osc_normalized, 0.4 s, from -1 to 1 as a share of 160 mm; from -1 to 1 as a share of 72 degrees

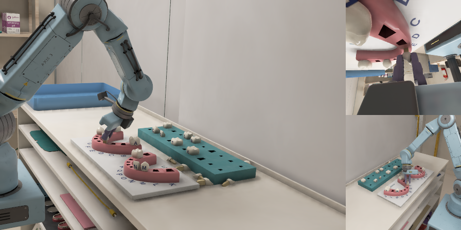R 427 62 72, -28 41 -87, -79 -61 -3, 15. Base. Camera -87 -1200 471, 50 84 -23, 87 -50 6

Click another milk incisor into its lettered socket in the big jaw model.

[-0.008, 0.009, -0.105, 0.000, 0.000, 0.000, 0.99, 0.000, 0.000, 0.000]
